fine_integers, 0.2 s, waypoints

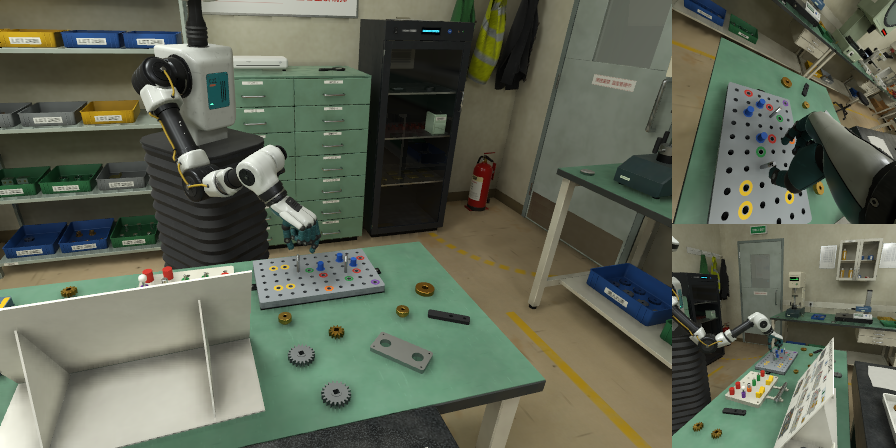R 594 -215 97, 1 0 -100, 94 35 1, 25, tips 16 19 124, 15 75 125, 6 43 73, -10 41 63, -22 39 56. Base. Camera 1183 -925 624, -51 74 -45, 82 58 3
59375,-21489,9728,17872,25774,46,2499,1554,1878,12401,1501,7455,12531,614,4298,7277,-963,4126,6279,-2155,3922,5643,0,0,0

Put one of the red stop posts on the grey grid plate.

56102,-25924,10144,17879,25823,35,2574,1561,1794,12409,1485,7419,12535,613,4313,7380,-965,4105,6362,-2155,3922,5843,-7,-5,2
